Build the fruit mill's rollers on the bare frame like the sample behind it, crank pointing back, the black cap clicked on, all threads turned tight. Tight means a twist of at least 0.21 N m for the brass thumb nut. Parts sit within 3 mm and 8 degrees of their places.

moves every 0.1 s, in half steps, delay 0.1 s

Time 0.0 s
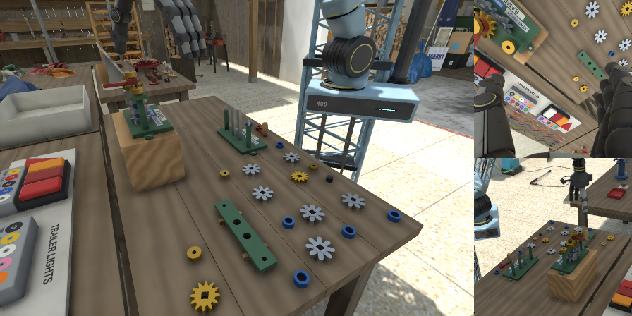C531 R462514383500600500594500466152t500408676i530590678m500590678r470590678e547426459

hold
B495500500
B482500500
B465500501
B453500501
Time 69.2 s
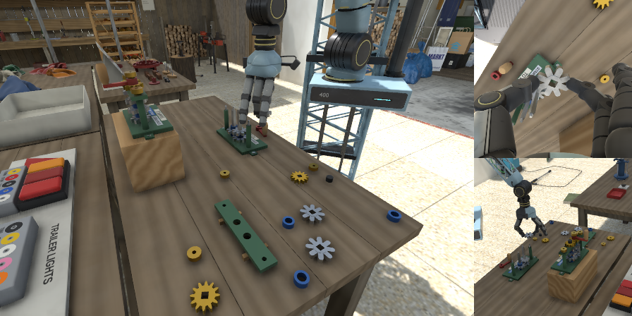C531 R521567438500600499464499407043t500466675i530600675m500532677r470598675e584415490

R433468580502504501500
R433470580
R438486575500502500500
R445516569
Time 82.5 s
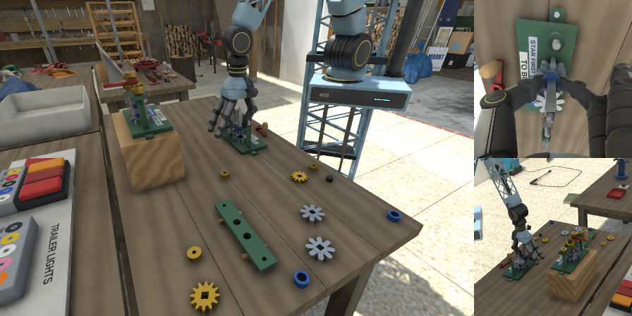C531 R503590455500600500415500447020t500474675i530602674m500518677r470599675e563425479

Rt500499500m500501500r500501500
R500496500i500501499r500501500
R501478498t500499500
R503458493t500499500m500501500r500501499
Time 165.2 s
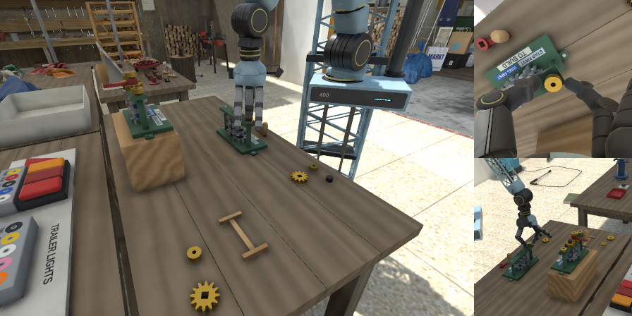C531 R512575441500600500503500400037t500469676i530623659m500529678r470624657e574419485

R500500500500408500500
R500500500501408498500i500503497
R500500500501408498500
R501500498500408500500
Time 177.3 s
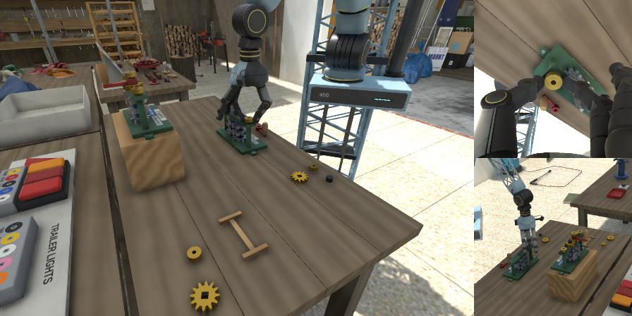C531 R512576442500600500405500530026t500474676i530596676m500524679r470595676e581420475

R501498498498408499500t500495500i500503498m500505500r500504498
R500500500500408500500t500493500i500516491m500506500r500515492
R500500500500408500500t500496500i500517490m500505499r500517491
R500500500500408500500i500516490m500501499r500520487
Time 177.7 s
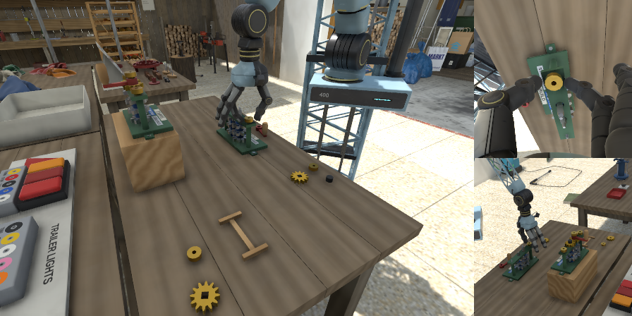C531 R512576441500600500406500466037t500469676i530605671m500529679r470604672e578419479

R500500500500408500500i500514489r500516489
R500500500500408500500i500511491m500499500r500511492
R500500500501408498500i500508494r500506495
R500500500501408498500
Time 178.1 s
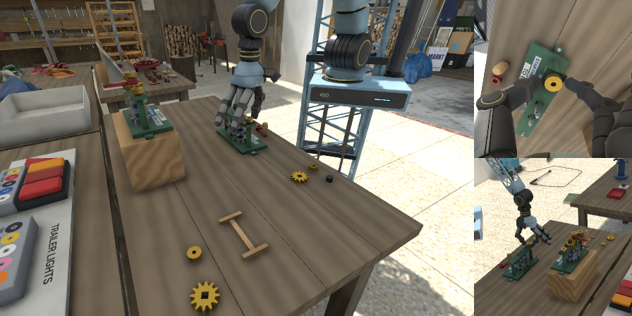C531 R512576441500600500447500415038t500468676i530621659m500530678r470623659e576419482

R500500500500408500500i500502499r500501498
R500500500500408500500r500504496
R502500501500408500500
R500500500500408500500i500501499r500505496
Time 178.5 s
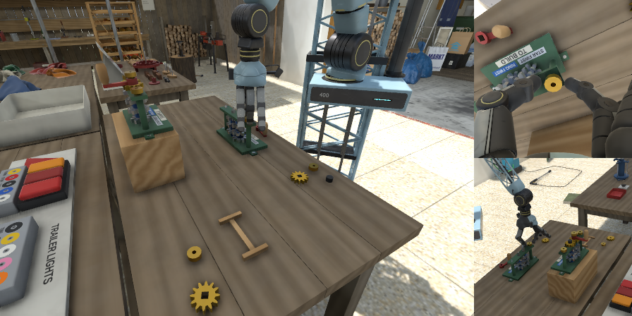C531 R512576441500600500511500401038t500468676i530624658m500529678r470621660e574419485

R500500500500408500500r500505496
R500500500500410500500r500503497e484500521
R500500500500410500500
R500500500501408498500
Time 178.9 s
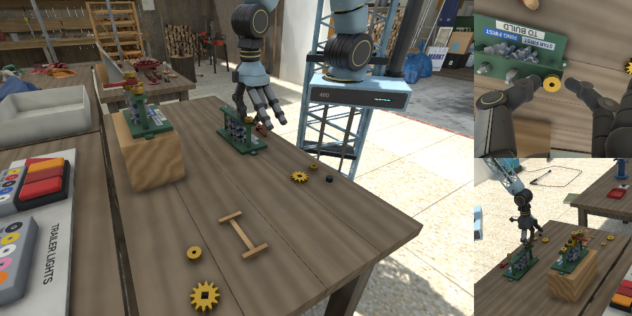C531 R512576441500600500570500428038t500468676i530623658m500529678r470624658e572419488

R501500498501408498500r500503497
R501500498500408500500
R500500500498406499500
R500498500498404499500
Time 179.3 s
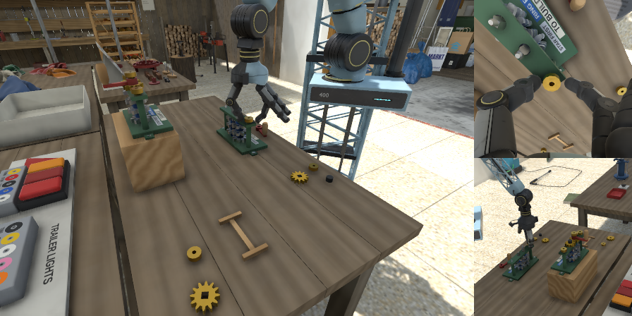C531 R512576441500600500599500487038t500468676i530623658m500529678r470622659e569420492

R498500499500428500500
R500500500500466500500
hold
hold
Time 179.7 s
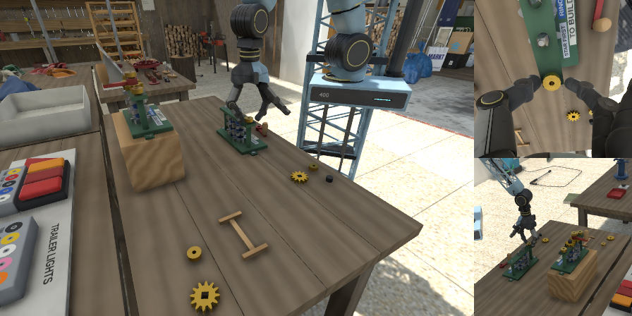C531 R512576441500600500596500528038t500468676i530623658m500529678r470622659e567420494

Rr500502498
R500500500500502500500t500504500m500496500
R500500500500504500500t500505500m500495500
R500500500500506500500t500505500m500495500r500503497
R500500500500506500500t500505500m500495500
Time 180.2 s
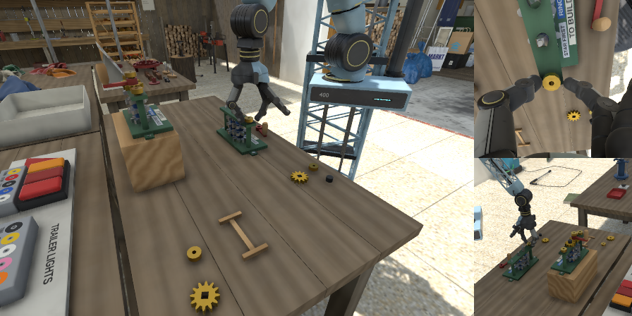C531 R512576441500600500596500527032t500471676i530623658m500527678r470621660e567420494

R500500500500506500500t500500499m500495500
R500500500500506500500t500499500m500495500
R500500500500518500500m500499500
R500500500500536500500t500507499i500500499m500494498r500503498
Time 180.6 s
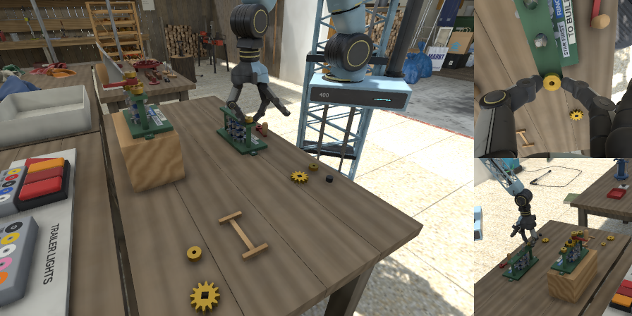C531 R512576441500600500597500523026t500472676i530623658m500522678r470621660e567420494

R500500500500562500500t500512497i500497503m500486495r500499501
R500500500500584500500t500516495i500493506m500480492r500494505
R502498501500594500500t500514495i500492506r500492506
R502498501502594501500t500515495i500492506m500480492r500491507
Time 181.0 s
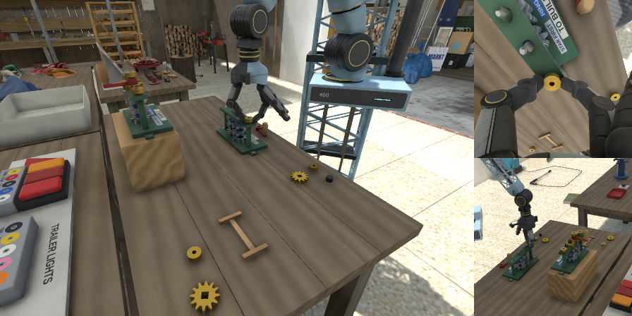C531 R512576441500600500598500482023t500474676i530619662m500521678r470620661e569420492

R502498501502592501500i500493505r500493505
R501498503500592500500i500493505r500492505
R501498503500592500500i500494504
R501498503500592500500t500514495r500494504
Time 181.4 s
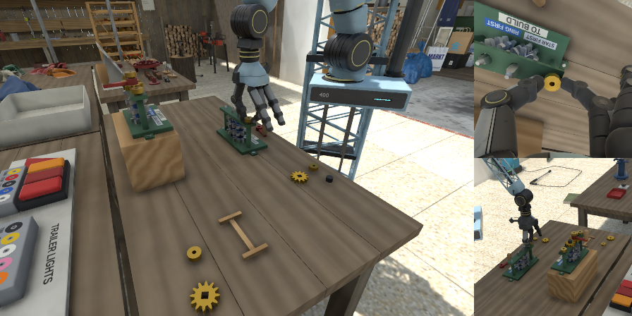C531 R512576441500600500566500425023t500474676i530610669m500520678r470610669e571419488

R504498502500592500500i500499500r500494504
R503498503500592500500i500499500r500495503
R503498503500592500500i500497501r500499501
R504498502501592498500i500495503
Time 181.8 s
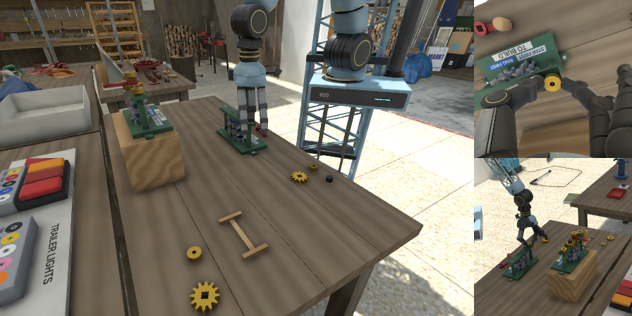C531 R512576441500600499505499400023t500475676i530605671m500521678r470602674e573419485

R504498502501592498500i500494503r500501499
R504498502502592501500i500495503r500504497
R504498502502592501500
R504498502500592500500
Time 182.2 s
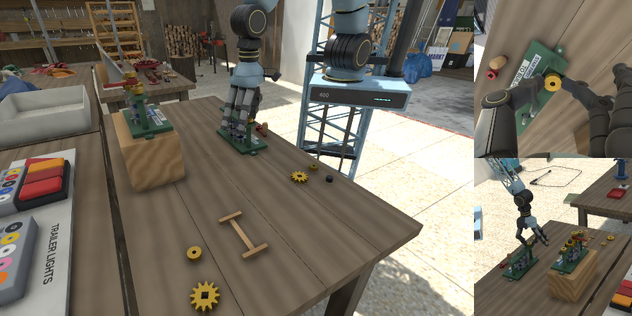C531 R512576441500600500443500418023t500475676i530599675m500521678r470601675e576419482

R504498502501592498500
R504498502500592500500
R502498501500592500500
R502498501500594500500
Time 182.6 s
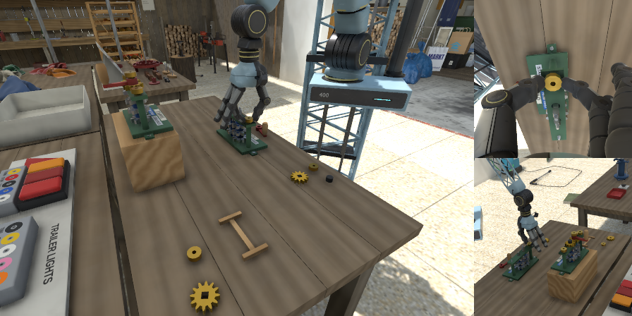C531 R512576441500600500404500471023t500476675i530598676m500522678r470602674e578419479

R502498501501594498500
R502498501501594498500
R502498501500568500500
R502498501500532500500
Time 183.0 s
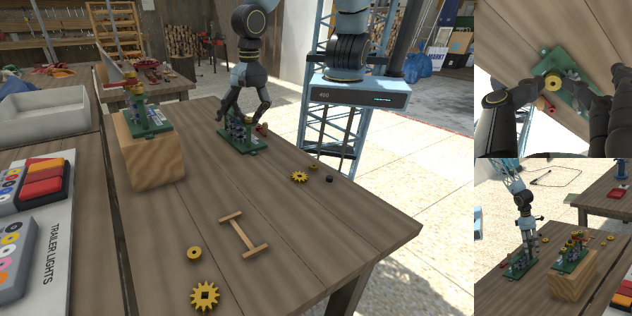C531 R512576441500600500407500537023t500476676i530598676m500522678r470602674e580420475

hold
Rt500512496i500500499m500478491
Rt500511496m500480492r500506497
R502498501500498500500t500505498i500501500m500491497r500503498
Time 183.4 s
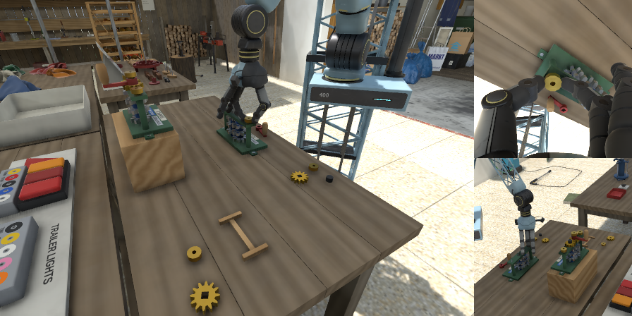C531 R512576441500600500414500550023t500476676i530598676m500522678r470602674e581420474

R502498501500496500500t500499500i500501500m500500501r500499501
R502498501500482500500m500501500r500496503
R502498501500462500500r500498501
R500500500500440500500t500499500m500500499
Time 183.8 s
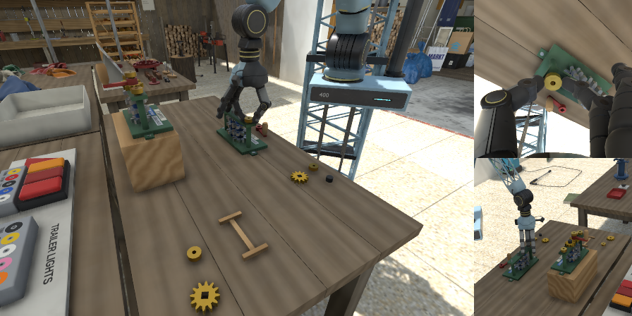C531 R512576441500600500411499546026t500474676i530598675m500524679r470603673e581420475

R500500500500422500500t500498500i500505498m500502499r500505497
R501500498501410498500t500494500i500509495m500506500r500509495
R500500500501408498500i500514491m500506500r500518488
R500500500498408499500r500512492
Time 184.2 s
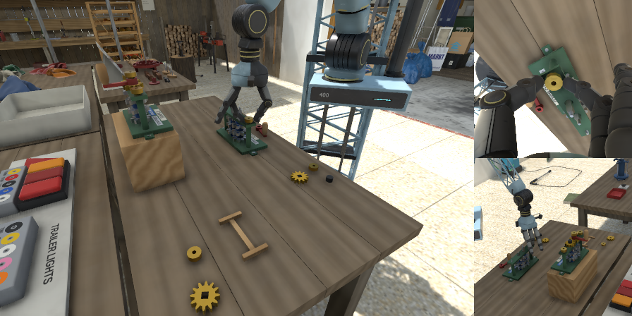C531 R512576441500600500400500495031t500472676i530603673m500527678r470603674e579419477

R500500500498408499500t500499500i500513491m500501500r500515489
R502500501500408500500i500512491m500499500
R501500498500408500500i500509492r500509492
R500500500500408500500i500505495r500505496
